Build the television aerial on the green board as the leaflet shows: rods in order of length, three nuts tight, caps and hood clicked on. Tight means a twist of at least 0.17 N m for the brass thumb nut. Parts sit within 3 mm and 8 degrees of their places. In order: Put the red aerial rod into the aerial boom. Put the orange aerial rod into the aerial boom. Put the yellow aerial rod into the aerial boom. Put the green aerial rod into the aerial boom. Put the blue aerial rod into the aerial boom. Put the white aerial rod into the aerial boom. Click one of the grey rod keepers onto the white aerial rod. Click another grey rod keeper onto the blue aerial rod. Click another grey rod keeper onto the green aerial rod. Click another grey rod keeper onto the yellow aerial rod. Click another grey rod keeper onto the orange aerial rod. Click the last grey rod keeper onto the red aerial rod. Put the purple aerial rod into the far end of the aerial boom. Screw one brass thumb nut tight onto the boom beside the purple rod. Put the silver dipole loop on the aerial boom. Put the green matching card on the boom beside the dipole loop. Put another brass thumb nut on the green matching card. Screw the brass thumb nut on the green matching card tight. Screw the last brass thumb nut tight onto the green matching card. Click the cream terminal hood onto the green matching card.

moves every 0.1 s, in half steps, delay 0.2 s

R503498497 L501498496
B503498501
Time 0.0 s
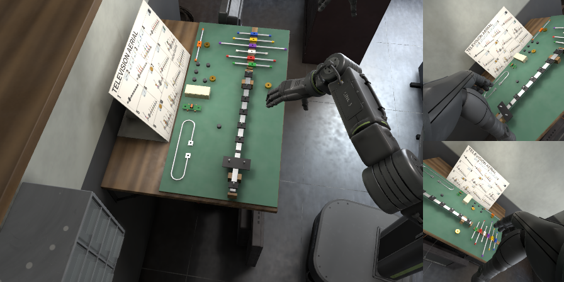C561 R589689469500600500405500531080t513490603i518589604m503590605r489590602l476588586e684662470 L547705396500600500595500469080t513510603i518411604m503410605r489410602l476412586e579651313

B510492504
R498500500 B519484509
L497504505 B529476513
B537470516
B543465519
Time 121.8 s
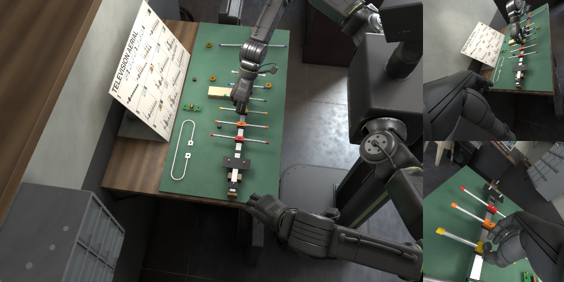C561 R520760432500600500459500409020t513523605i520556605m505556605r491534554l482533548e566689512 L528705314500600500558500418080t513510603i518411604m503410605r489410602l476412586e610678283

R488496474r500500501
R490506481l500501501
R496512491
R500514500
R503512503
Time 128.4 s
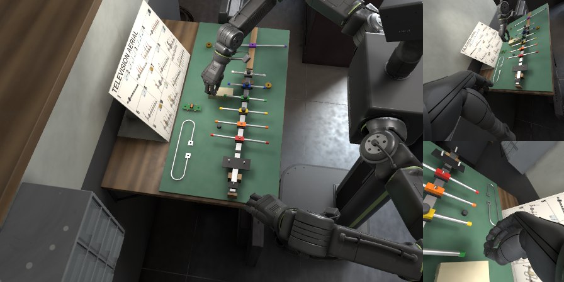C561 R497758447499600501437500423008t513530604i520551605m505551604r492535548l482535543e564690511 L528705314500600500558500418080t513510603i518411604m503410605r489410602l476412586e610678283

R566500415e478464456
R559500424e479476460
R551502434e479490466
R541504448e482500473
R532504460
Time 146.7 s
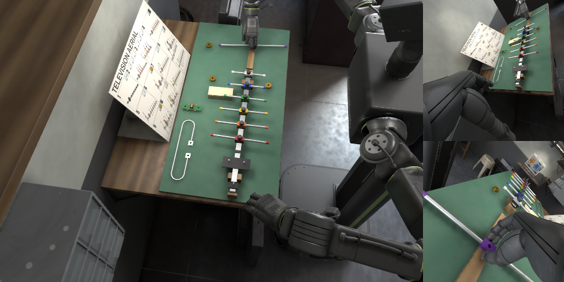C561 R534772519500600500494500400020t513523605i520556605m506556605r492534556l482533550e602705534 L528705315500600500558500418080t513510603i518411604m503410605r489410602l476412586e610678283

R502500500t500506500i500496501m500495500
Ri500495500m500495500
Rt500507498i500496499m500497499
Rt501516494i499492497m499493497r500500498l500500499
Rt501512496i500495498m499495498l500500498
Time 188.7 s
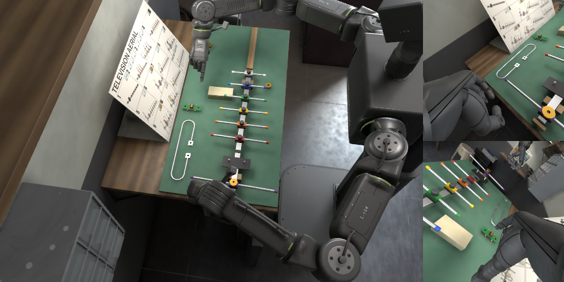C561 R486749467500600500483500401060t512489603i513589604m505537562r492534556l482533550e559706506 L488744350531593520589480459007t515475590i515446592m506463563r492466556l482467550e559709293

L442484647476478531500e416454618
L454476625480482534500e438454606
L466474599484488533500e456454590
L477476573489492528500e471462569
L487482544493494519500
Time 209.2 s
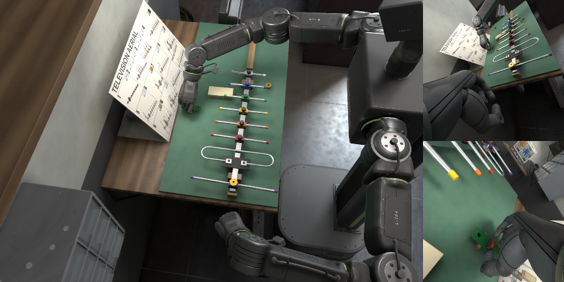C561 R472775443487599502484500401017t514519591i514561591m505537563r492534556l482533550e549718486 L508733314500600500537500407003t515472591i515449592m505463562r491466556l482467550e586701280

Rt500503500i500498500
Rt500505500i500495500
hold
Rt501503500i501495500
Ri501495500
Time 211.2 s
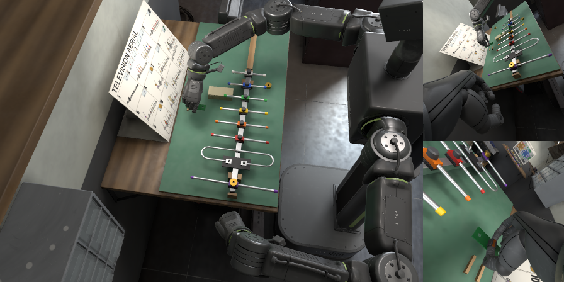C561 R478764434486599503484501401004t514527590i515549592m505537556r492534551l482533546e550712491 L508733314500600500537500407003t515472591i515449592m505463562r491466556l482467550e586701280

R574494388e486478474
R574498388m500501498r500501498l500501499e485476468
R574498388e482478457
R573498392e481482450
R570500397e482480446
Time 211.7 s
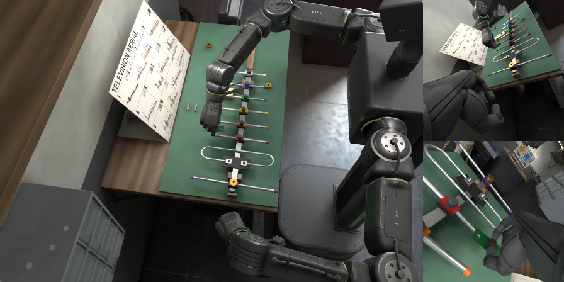C561 R494762408486599503484501401004t514527590i516549592m505537553r492534548l482534544e549707488 L508733314500600500537500407003t515472591i515449592m505463562r491466556l482467550e586701280

R563500410e482484444
R554500422t501508497r499501499l500501499
R542502438
R534504453
R521502472
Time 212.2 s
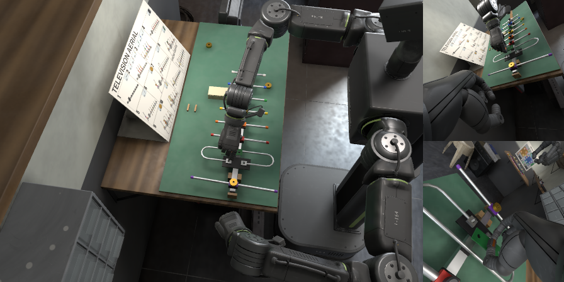C561 R508762387486599503484500401004t514527590i516549592m505538552r492535547l482535543e545702477 L508733314500600500537500407003t515472591i515449592m505463562r491466556l482467550e586701280

R511500488
hold
hold
R501500502500508502500
R500502500500518502500
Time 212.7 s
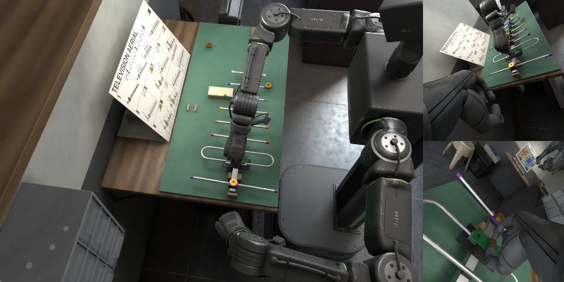C561 R511762381486599502484500401004t514527591i516549592m505538552r491535547l482535543e544702472 L508733314500600500537500407003t515472591i515449592m505463562r491466556l482467550e586701280

hold
R502500500500508500500
hold
Rt502507496r500501500
hold
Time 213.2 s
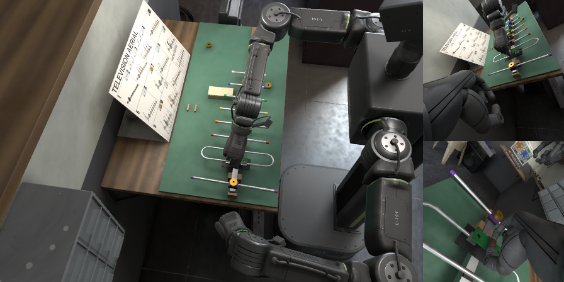C561 R511763381486599503476500403004t514527591i516549592m505538552r491535547l482535543e544701472 L508733314500600500537500407003t515472591i515449592m505463562r491466556l482467550e586701280

hold
R504500501500502500500
hold
R502502500500502502500
hold
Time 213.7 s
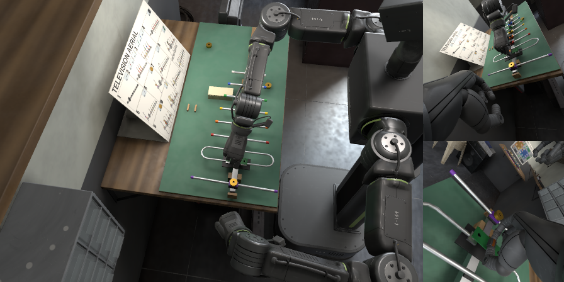C561 R511763381486599503475500403004t515526590i517549592m505538552r491536547l482535543e544701472 L508733314500600500537500407003t515472591i515449592m505463562r491466556l482467550e586701280

R502502500
R504502501
hold
R503502503
hold
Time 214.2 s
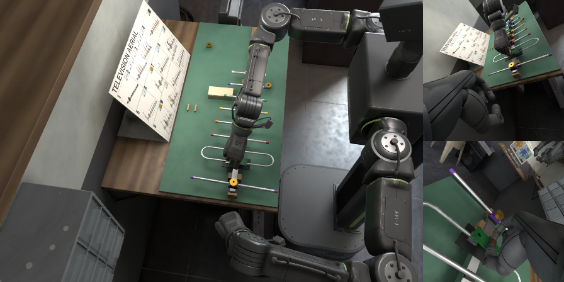C561 R511764381486599503475500403004t515526590i517549592m505538552r491536547l482535543e544701471 L508733314500600500537500407003t515472591i515449592m505463562r491466556l482467550e586701280

R503502503
R501504502
R501506502
R501508502
R503510503
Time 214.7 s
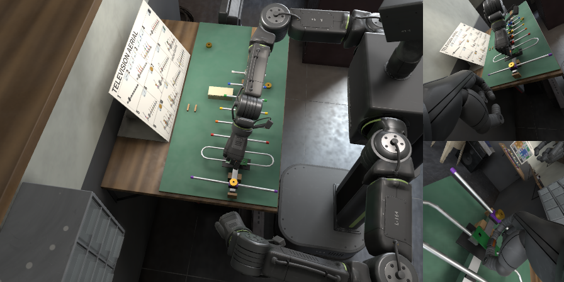C561 R511764381486599503475500403004t515526590i517549592m505538552r491536547l482535543e544702471 L508733314500600500537500407003t515472591i515449592m505463562r491466556l482467550e586701280

R504498501
R502492500
hold
hold
Rt501508498
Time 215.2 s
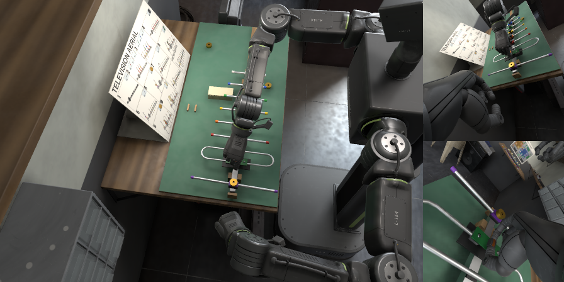C561 R511765381486599503475500403004t515526590i517549592m505538552r491536547l482535543e544702471 L508733314500600500537500407003t515472591i515449592m505463562r491466556l482467550e586701280

hold
hold
R504494501
R504492501
hold
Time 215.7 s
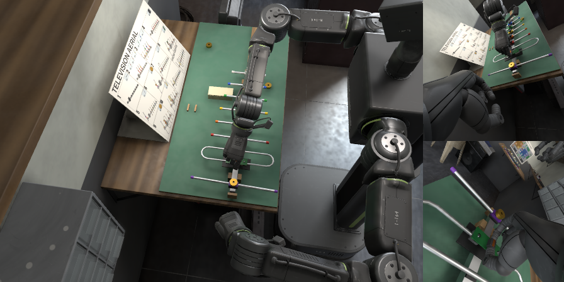C561 R511765381486599503475500403004t515527591i517549592m505538552r491536547l482535543e544702471 L508733314500600500537500407003t515472591i515449592m505463562r491466556l482467550e586701280

hold
R501498502
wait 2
R503498503500498500500
R501496502501494502500
R502494500501492502500
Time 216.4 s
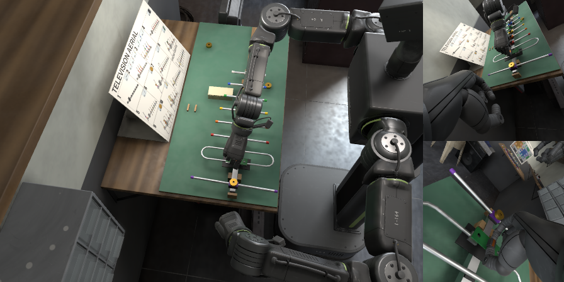C561 R511764381486599503475500403004t515527591i517549592m505538552r491536547l482535543e544701471 L508733314500600500537500407003t515472591i515449592m505463562r491466556l482467550e586701280

R502496500501494502500
hold
R501500502
hold
R502502500
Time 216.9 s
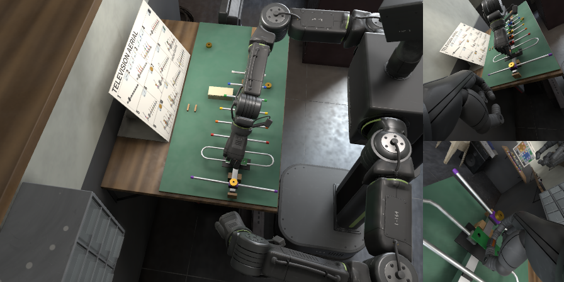C561 R511763381484599504479500402004t515527591i517549592m505538552r491536547l482535543e544701471 L508733314500600500537500407003t515472591i515449592m505463562r491466556l482467550e586701280

hold
R504502501
R505502503
hold
R503502503
R501502502
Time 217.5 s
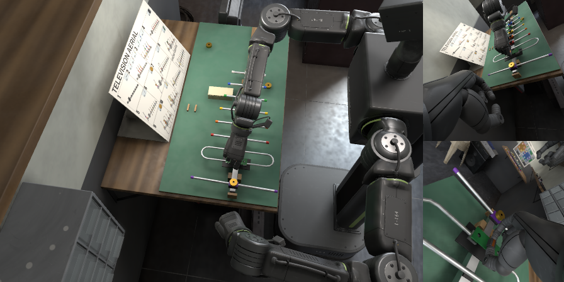C561 R511764381484599504478500402004t515527591i517549592m505538552r491536547l482535543e544702471 L508733314500600500537500407003t515472591i515449592m505463562r491466556l482467550e586701280

R502506500t502507497i500492495
R502508500
R502508500
hold
hold
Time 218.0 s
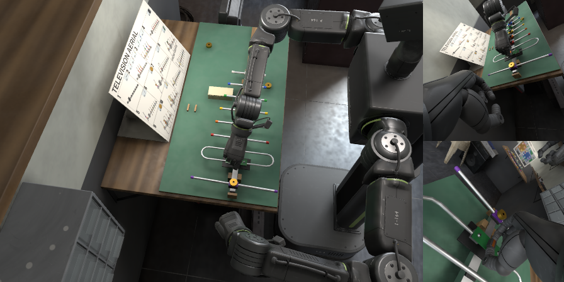C561 R511765381484599504479500402004t516526591i515549592m505538552r491536547l482535543e544703471 L508733314500600500537500407003t515472591i515449592m505463562r491466556l482467550e586701280

hold
Rt501505498i501495497
Rt500501500i500499500
Rt500499500i500501500
Rt500498500i500502500
Rt500498500i500502500
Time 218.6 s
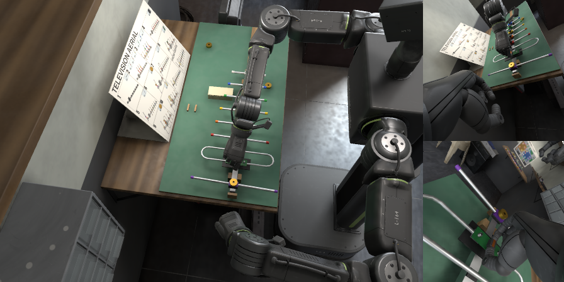C561 R511766381484599504479500402005t516526591i515548591m505538552r491536547l482535543e544703471 L508733314500600500537500407003t515472591i515449592m505463562r491466556l482467550e586701280

Rt500497500i500503500
Rt499494500i499508500m500499502r500500501l500500501
Rt499497500m500499506r500497503l501498503
Rm500499507r500498505l501498504
Rm500499506r500499503l500499502
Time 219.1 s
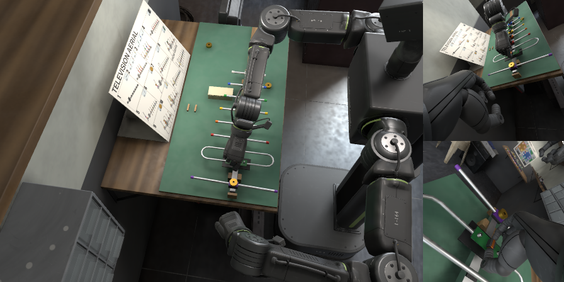C561 R511766381484599504478500402011t515521591i515553592m505537553r491536547l481535543e544703471 L508733314500600500537500407003t515472591i515449592m505463562r491466556l482467550e586701280

Rm500500504r500500502l501499502
Rr500501503l500500504
Rm500501502
Rr500500503
Rm500500501
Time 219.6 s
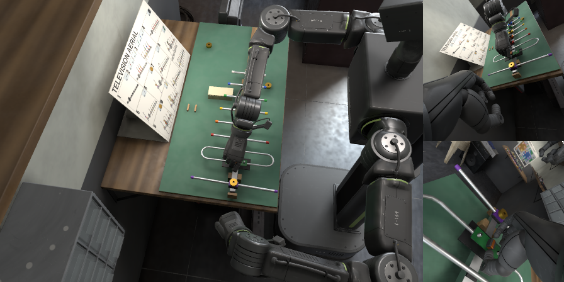C561 R511766381484599504478500402015t514520591i514558592m505536561r491534552l482533547e544703471 L508733314500600500537500407003t515472591i515449592m505463562r491466556l482467550e586701280

hold
R503494503
R503480503
R503466503
R502458500
R502460500
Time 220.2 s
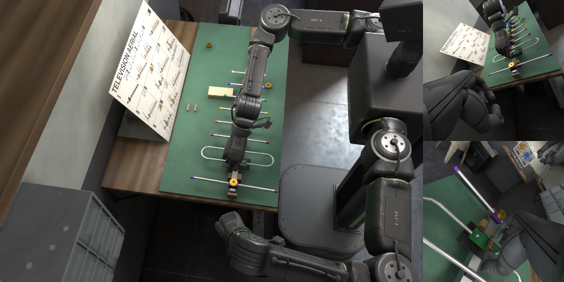C561 R511764381484599504478500402015t514520591i514558592m505537563r492534555l482533550e544702471 L508733314500600500537500407003t515472591i515449592m505463562r491466556l482467550e586701280

R502474500
R503488503
hold
hold
hold
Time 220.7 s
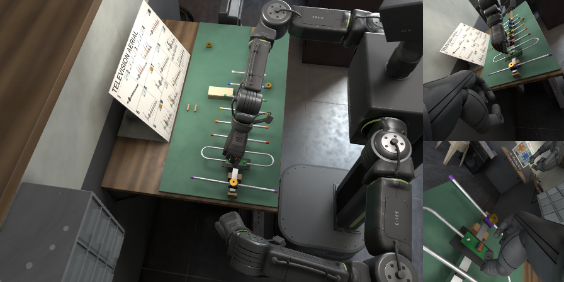C561 R511758381484599504478500402015t514520591i514558592m505537563r492534555l482533550e544699472 L508733314500600500537500407003t515472591i515449592m505463562r491466556l482467550e586701280

Rt500500501i500502502m500500501
Rt500494508i500509510m499502513
Rt500482513i501521513m499515532
Rt499474511i503526509m499541539
Rt499476505i505520503m501549528
Rt498486500i503507500m501534511
Rt499494499i503503500m501519501
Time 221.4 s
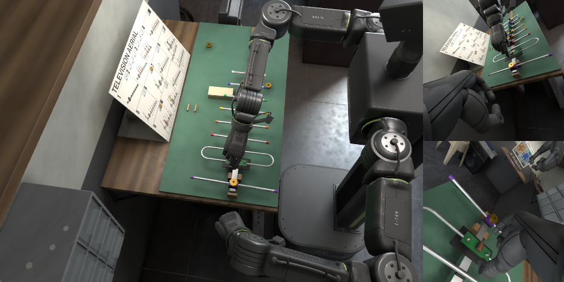C561 R511758381484599504478500402048t514504604i515580605m504550595r492534555l482533550e544699472 L508733314500600500537500407003t515472591i515449592m505463562r491466556l482467550e586701280

hold
Rt500501500i502500500m500500499
R499496522500502500500t500507501i501493500m500491499
R494494550498506500500t500512501i500487501m500489500e509488539
R490492584499512498500t500515501i500487500m500488500e518488570
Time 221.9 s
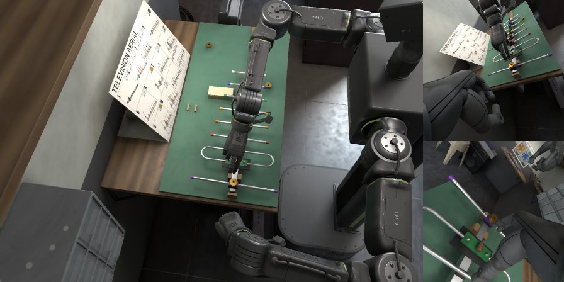C561 R511758381484599504478500402080t513490603i520588604m505588606r492534555l482533550e544699472 L508733314500600500537500407003t515472591i515449592m505463562r491466556l482467550e586701280

R487494608499516498500t500512500i500488500m500488500e525492584
R486496620497518495500t500512500i500488500m500488500e532498590
R485498624497518495500i500492500m500491500
R484498626497518495500t501516498i499493499m500494499r500500499l501500499
R484498626499518496500t500502500i500498500m500498500r500500501l501500500
